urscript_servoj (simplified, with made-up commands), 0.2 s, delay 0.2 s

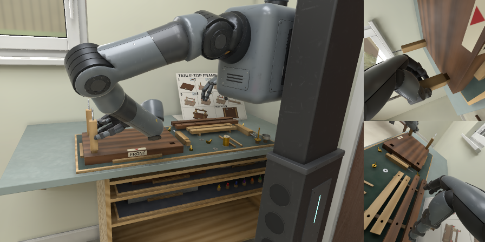R joints 13 40 -1 111 73 -91 -41, 518 -262 164, -1 0 -100, 36 93 -1, 96, tips 17 -13 122, 29 106 123, 6 107 125, -18 107 121. L joints 17 76 -73 123 -23 -92 54, 434 392 108, 13 89 -43, -99 14 -1, 21, tips 17 -30 123, 25 -66 124, 6 -67 124, -13 -42 57. Torso joints 710. Base. Camera -419 670 432, 76 -58 -29, -60 -80 4
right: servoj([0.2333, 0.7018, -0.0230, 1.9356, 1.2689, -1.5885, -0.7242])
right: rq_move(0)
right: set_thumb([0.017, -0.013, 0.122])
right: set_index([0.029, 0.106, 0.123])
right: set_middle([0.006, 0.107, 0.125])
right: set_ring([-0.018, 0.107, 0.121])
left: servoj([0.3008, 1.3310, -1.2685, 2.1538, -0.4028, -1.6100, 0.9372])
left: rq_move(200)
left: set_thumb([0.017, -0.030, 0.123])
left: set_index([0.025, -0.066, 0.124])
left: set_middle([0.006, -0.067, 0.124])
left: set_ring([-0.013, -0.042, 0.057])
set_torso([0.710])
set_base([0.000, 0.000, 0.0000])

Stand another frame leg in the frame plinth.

right: servoj([0.2356, 0.7013, -0.0250, 1.9334, 1.2679, -1.5883, -0.7236])
right: set_index([0.029, 0.106, 0.124])
left: servoj([0.2953, 1.3006, -1.2793, 2.1092, -0.4200, -1.5976, 0.9503])
left: rq_move(240)
left: set_thumb([0.020, -0.054, 0.113])
left: set_index([0.024, -0.052, 0.120])
left: set_middle([0.006, -0.054, 0.119])
left: set_ring([-0.013, -0.041, 0.057])
set_base([0.000, 0.000, -0.0001])
